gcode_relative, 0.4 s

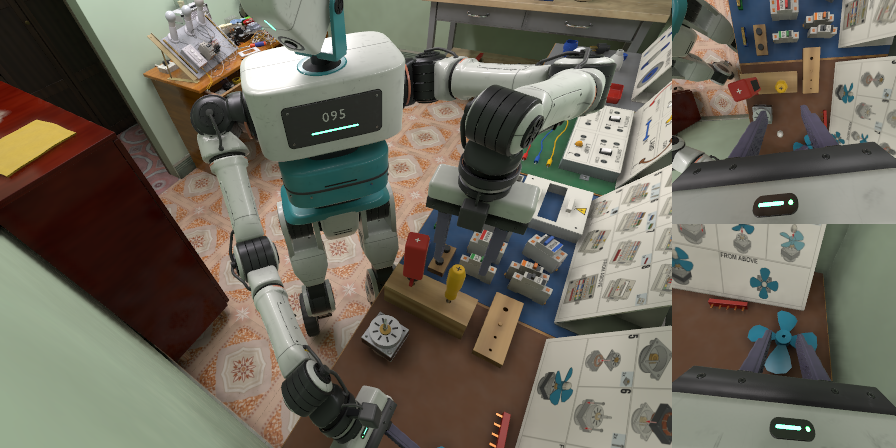R 726 -17 48, 54 54 -64, 71 -70 0, 45. L 474 133 280, 0 1 -100, 66 75 0, 62. Base. Camera 757 -95 759, -66 7 -75, 22 97 -10

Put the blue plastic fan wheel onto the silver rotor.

T1 G91 G1 X12.6 Y12.8 Z-14.8
